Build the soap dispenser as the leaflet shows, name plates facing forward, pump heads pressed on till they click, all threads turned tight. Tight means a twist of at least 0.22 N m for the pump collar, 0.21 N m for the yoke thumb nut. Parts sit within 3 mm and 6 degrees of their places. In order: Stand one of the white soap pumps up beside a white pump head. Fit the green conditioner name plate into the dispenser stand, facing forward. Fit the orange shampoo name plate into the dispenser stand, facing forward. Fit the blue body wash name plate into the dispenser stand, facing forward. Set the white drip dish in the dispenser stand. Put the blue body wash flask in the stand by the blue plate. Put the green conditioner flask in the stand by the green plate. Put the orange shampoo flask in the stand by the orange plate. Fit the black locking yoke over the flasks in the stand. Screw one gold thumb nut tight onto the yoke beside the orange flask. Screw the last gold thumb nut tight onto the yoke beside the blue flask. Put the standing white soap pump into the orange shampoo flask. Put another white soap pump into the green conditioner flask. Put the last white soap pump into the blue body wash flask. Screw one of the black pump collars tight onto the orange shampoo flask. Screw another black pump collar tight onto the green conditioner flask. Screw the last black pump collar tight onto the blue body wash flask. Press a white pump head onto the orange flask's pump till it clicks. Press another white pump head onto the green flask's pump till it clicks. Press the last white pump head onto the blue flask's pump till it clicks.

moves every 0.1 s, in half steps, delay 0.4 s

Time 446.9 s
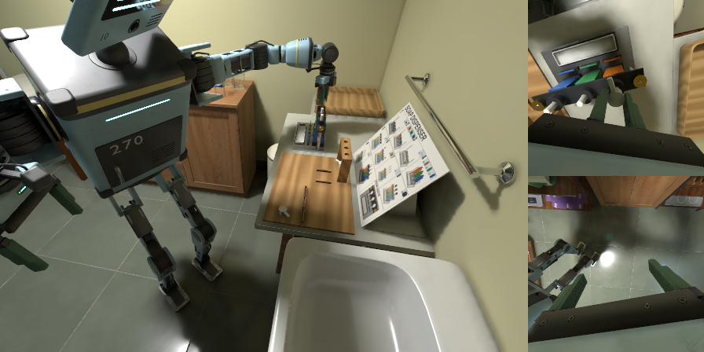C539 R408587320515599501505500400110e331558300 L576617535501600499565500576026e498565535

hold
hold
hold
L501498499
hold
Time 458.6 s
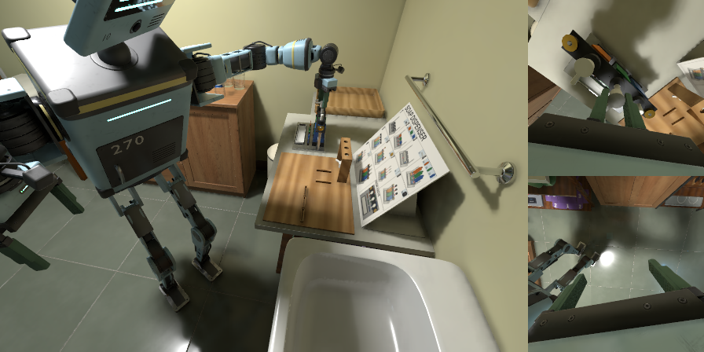C539 R408586321515599501505500400110e331558300 L571615518500600499530499405026e496566537

hold
hold
L499506501
hold
L500500500500500500500
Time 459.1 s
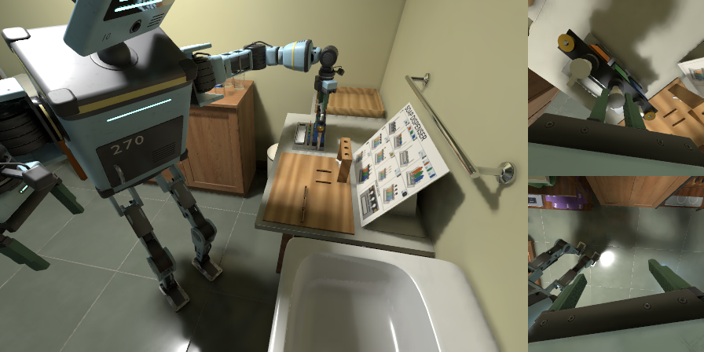C539 R408587321515599501505500400110e331558300 L572617518501600499530499405026e496566537

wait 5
L499502501
L499506501
L500510500
L500516500
L499520501
L499526501
L499532501
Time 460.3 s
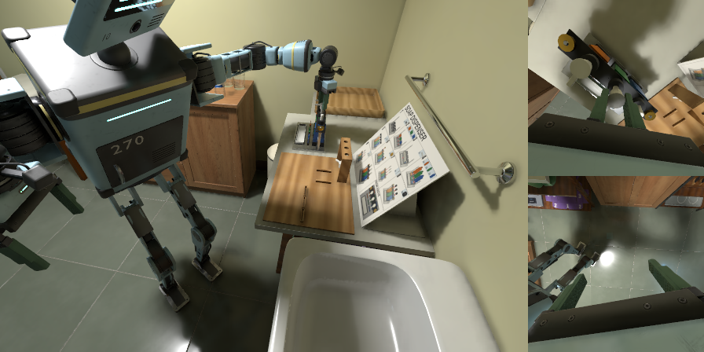C539 R408586321515599501505500400110e331558300 L572617518501600499530498405026e495566537

L499534501
L499536501
L499534501
hold
L499524501
